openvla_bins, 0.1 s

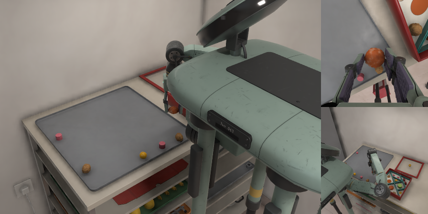R 53 3 1370, 0 84 55, 100 -3 5, 44. Base. Camera 868, -1 -83 -55

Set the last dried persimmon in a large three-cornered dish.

143 119 143 128 136 133 90 128 128 128
